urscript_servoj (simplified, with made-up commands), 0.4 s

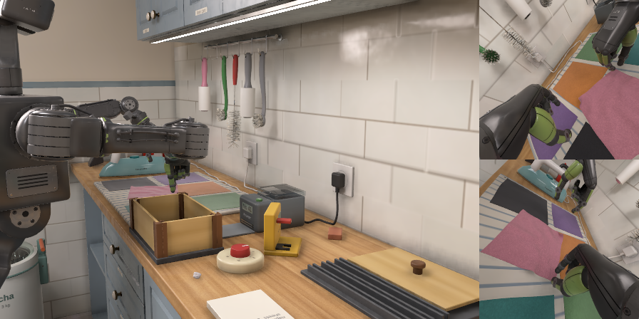R joints 83 10 -91 80 -114 51 -150, 541 110 49, 2 4 -100, 68 73 4, 1, tips 15 35 124, 16 59 125, 7 43 70, -10 41 62, -21 39 58. L joints 80 51 -70 70 96 -64 -26, 612 303 117, 2 -3 -100, -75 66 -3, 35, tips 15 -12 125, 15 -81 125, 6 -43 75, -10 -40 66, -21 -39 60. Torso joints 437. Base. Camera -302 -1184 406, 65 74 -17, 75 -66 -1
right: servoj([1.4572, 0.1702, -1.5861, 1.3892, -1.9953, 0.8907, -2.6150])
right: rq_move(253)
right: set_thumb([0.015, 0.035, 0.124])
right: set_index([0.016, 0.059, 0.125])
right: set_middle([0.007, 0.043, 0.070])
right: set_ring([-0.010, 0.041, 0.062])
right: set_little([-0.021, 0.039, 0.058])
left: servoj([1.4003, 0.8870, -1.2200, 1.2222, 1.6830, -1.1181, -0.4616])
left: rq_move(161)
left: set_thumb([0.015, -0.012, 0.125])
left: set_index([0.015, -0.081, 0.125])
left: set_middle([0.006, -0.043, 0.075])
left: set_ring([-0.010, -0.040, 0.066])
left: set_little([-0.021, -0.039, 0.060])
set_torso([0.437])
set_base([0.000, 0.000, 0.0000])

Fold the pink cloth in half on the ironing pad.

right: servoj([1.4533, 0.1499, -1.5922, 1.4679, -2.1978, 0.9926, -2.2143])
right: rq_move(232)
right: set_thumb([0.016, 0.030, 0.124])
right: set_index([0.015, 0.063, 0.125])
right: set_middle([0.007, 0.044, 0.073])
right: set_ring([-0.010, 0.041, 0.065])
right: set_little([-0.021, 0.039, 0.060])
left: servoj([1.3740, 0.9014, -1.2185, 1.2560, 1.6925, -1.1097, -0.4080])
left: rq_move(175)
left: set_thumb([0.015, -0.014, 0.125])
left: set_index([0.015, -0.076, 0.125])
left: set_middle([0.007, -0.043, 0.075])
set_base([0.000, 0.000, 0.0003])
